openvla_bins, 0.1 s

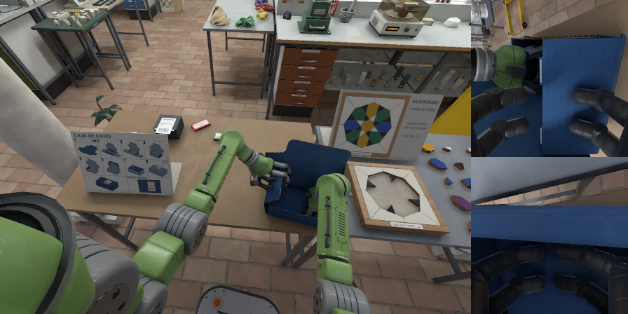R 316 204 849, 7 45 89, -25 87 -42, 10, tips 18 -13 131, 18 13 131, -18 12 130, -18 -13 130. L 170 98 769, 72 58 40, -64 31 70, 43, tips 18 30 130, 18 -30 131, -18 -30 131, -18 30 130. Base. Camera 796, 0 -62 -79

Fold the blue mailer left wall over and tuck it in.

128 128 128 128 128 128 19 128 128 128 128 128 128 128 128 128 128 128 128 136 130 127 128 129 127 87 128 128 129 128 128 128 128 128 128 128 128 128 128 128 128
